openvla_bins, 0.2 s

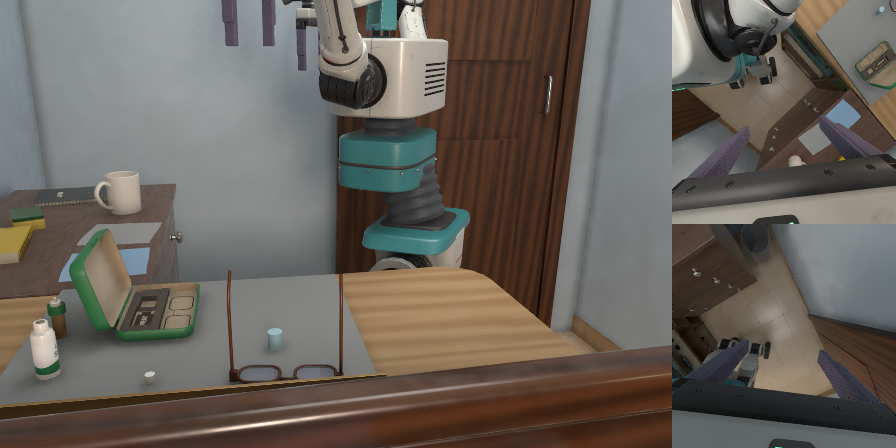R -73 -495 1807, 0 96 30, 42 -27 87, 128. L -174 -378 1187, 0 96 30, -42 27 -87, 128. Base. Camera 401, 0 -96 -29

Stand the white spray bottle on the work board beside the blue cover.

128 128 128 128 128 128 255 128 128 128 128 128 128 255 132 128 135
